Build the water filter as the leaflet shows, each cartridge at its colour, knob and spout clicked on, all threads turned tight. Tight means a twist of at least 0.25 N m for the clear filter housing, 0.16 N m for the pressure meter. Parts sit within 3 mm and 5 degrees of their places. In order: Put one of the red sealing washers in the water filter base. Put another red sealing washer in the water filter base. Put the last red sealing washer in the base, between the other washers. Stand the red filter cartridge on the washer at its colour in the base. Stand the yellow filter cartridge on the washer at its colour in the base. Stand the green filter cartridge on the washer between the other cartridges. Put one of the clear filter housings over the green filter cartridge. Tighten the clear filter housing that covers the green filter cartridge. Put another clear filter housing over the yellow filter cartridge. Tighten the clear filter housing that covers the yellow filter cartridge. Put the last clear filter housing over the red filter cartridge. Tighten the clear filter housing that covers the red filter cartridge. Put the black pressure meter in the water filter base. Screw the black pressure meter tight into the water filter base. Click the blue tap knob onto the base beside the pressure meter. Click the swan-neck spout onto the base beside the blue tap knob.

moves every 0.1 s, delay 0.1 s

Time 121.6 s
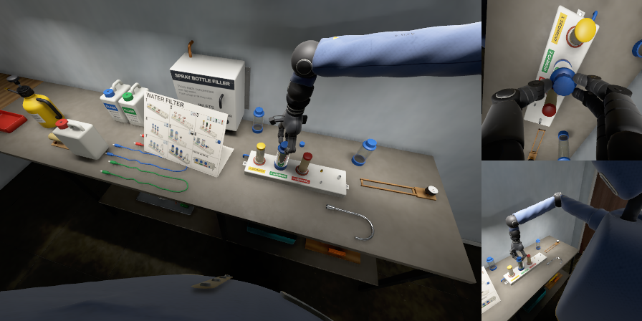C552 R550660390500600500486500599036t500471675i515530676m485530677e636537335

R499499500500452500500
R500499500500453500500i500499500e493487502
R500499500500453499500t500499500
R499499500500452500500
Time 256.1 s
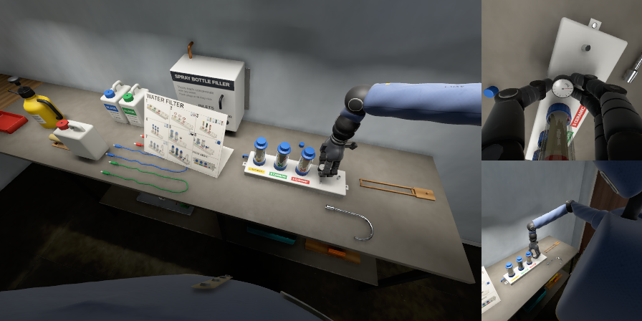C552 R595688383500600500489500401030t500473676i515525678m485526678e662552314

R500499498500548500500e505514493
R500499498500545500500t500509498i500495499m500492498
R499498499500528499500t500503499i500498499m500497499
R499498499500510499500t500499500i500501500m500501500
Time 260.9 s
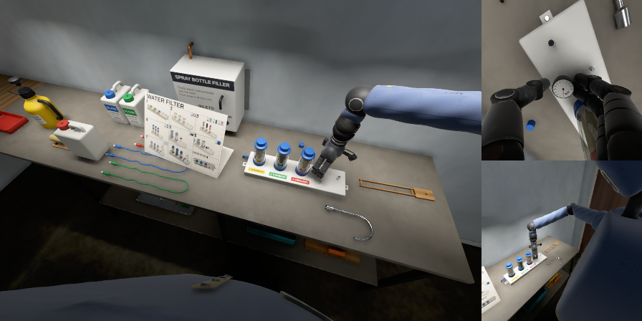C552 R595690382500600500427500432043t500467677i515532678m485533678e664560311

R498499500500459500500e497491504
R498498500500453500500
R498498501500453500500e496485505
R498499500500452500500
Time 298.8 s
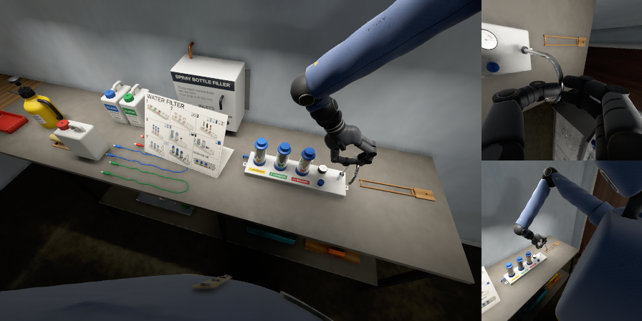C552 R609649360565573479571432481001t500486659i515511661m485510661e605498341

R499506499
R499504499
hold
hold
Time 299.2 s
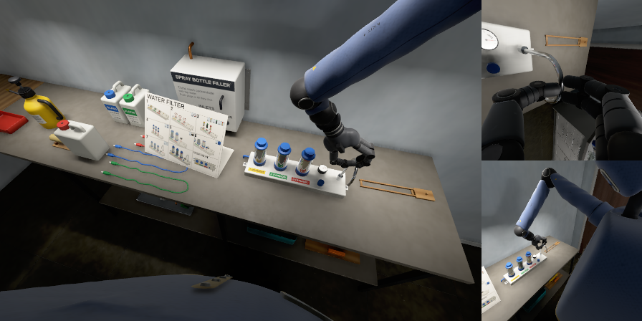C552 R609652360565573479571432481001t500486659i515511661m485510661e603499342

hold
hold
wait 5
R499502499
R499506499t500519487i500483490m500484490
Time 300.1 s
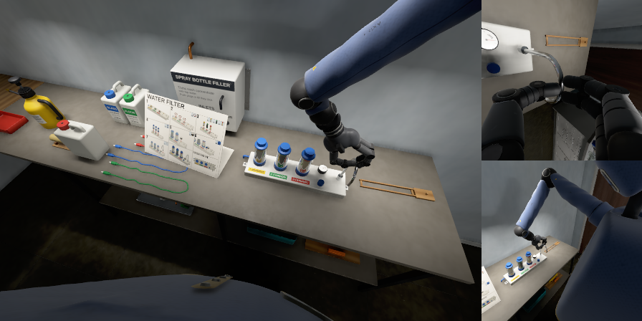C552 R609652360565573480571432481001t500486659i515511661m485510661e603499342

R499507500500499499500t500522484i500481488m500481488
R498507500i500480487
R499509500500500500500
R500511500
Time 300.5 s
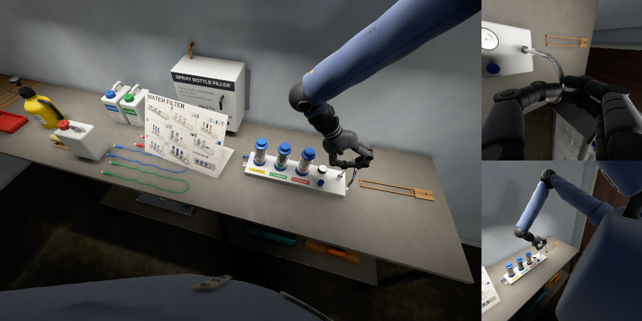C552 R609654360566573480570431482000t500488658i515511661m485511660e602502343

R500512498
hold
hold
R500506498
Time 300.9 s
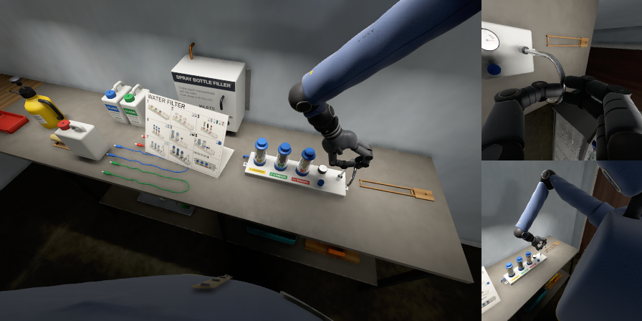C552 R610655361566572479570431482000t500490657i515513659m485513659e603503344

R500502498
R500498498
R500495498
R500495498
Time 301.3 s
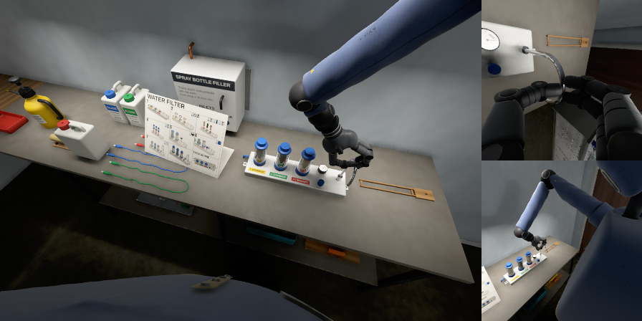C552 R609654361565573479571431482000t500489658i515512660m485512660e603502343

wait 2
R499498498
R499499498t500517488i500486491m500486491
Rt500506496i500495497m500495497
Rt500499500i500501500m500501500
Rt500498500i500502500m500502500
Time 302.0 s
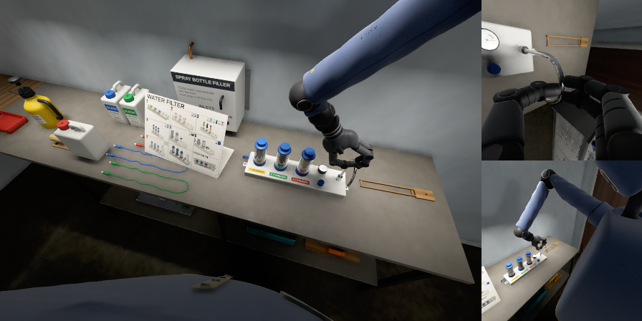C552 R609654360565573479570431482000t500488658i515510661m485510660e603501342

R500500498t500497500i500503500m500503500
R500500498t500496500i500504500m500504500
Rt500487502i500513500m500512500
Rt500486500m500511500
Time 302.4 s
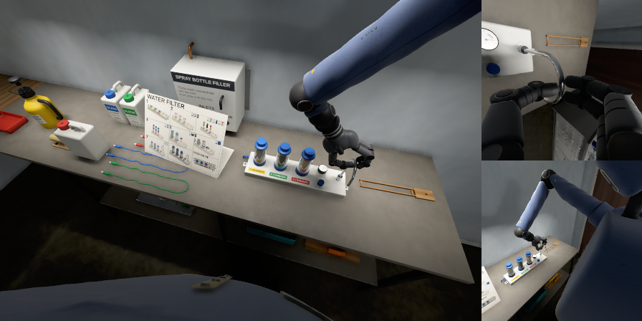C552 R609654360566573480570431482009t500483659i515515661m485514660e603501343

Rt500492500
Rt500499499i500503500
hold
hold
hold
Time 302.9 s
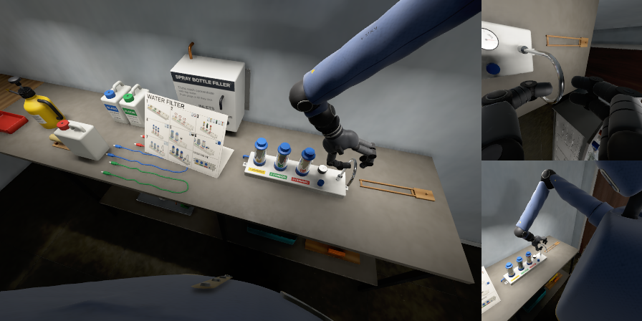C552 R609654360566573480570431482028t500474658i515525661m485524660e603501343

hold
R491490501t500497500i500503499m500503499
R484482503501500502500m500504499
R484478501505499506500t500490501i500510501m500511501
R488477497508498510500t500492502m500509502
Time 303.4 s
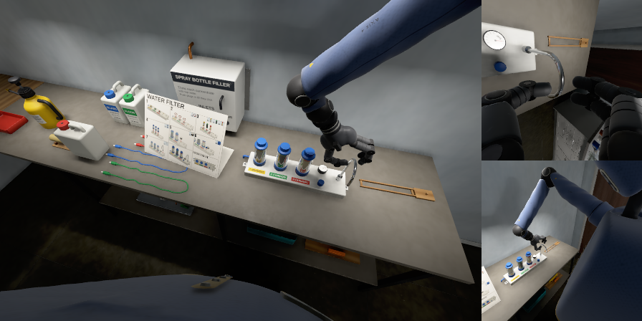C552 R605649361564575481572433481034t500471658i515527660m485527660e602498341

R491479494510498513500
R494482494511497514500t500498501e548475464
R495484494512497515500e552479460
R495485494511498515500
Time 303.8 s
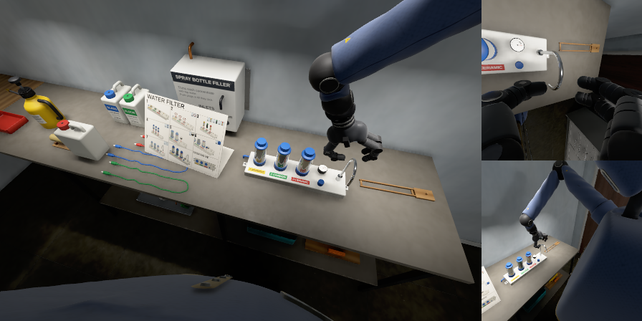C552 R601641360549587496584452475049t500463660i515535661m485535661e618486329

R495485494511498515500
R496486494511497515500
R496486493512497515500
R496486493512497514500
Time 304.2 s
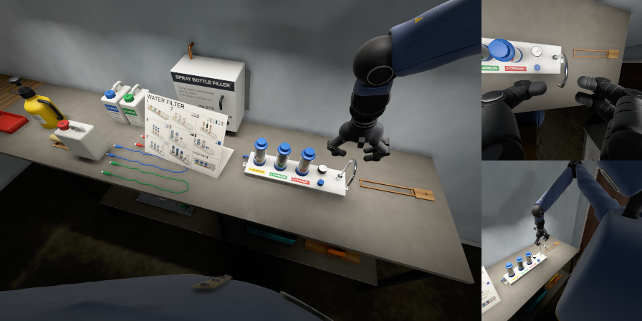C552 R599636358528595513593476472049t500463660i515535661m485535661e641481310

R496486493511497514500
R496488494510498513500e550515447
R497492496506499508500
R498496499502499503500
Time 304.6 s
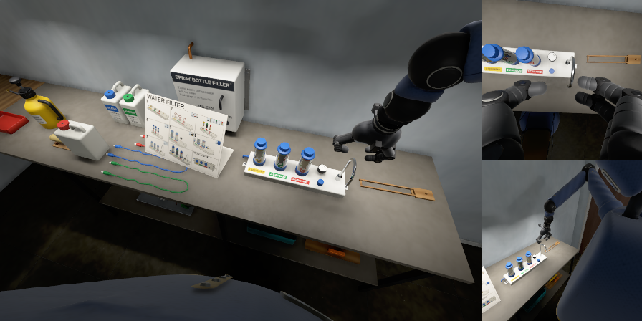C552 R597631356511595528596497473049t500463660i515535661m485535661e663484288

R497499501
hold
hold
hold
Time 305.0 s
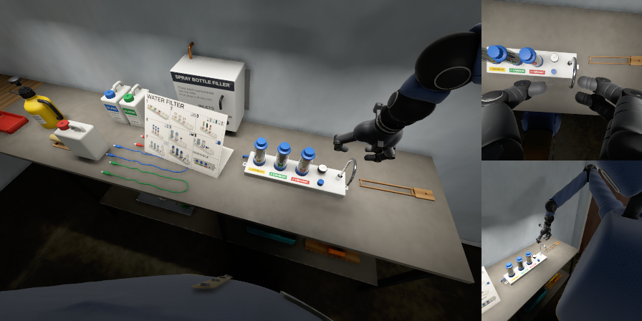C552 R597630356508595530597500474049t500463660i515535661m485535661e665485285

R500498497
hold
hold
hold
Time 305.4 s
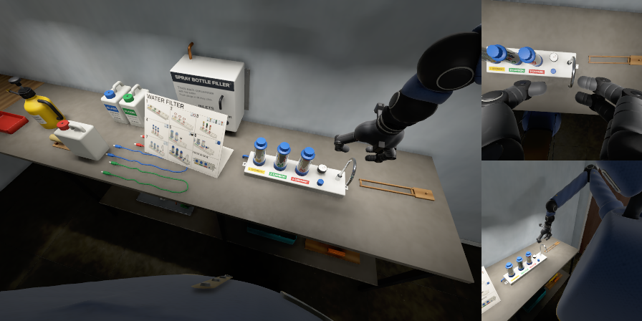C552 R597630356508595530597500474049t500463660i515535661m485535661e665485285

hold
hold
hold
hold
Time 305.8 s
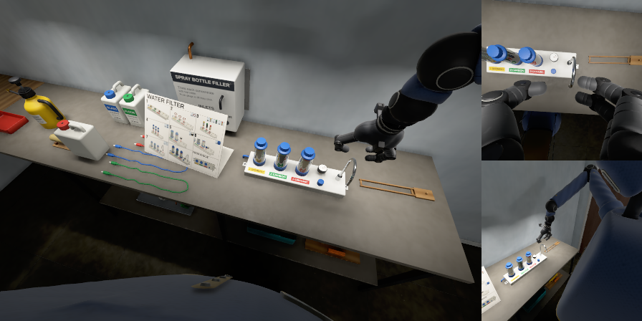C552 R597630356508595530597500474049t500463660i515535661m485535661e665485285

hold
hold
hold
hold
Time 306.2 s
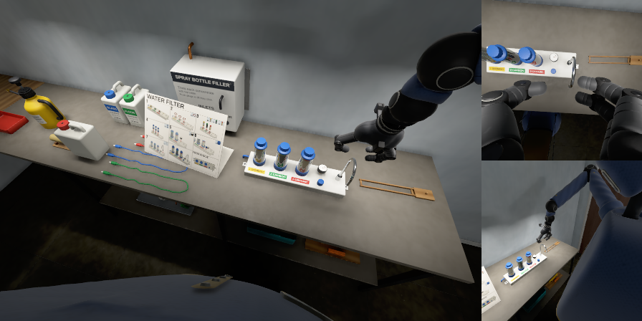C552 R597630356508595530597500474049t500463660i515535661m485535661e665485285

done
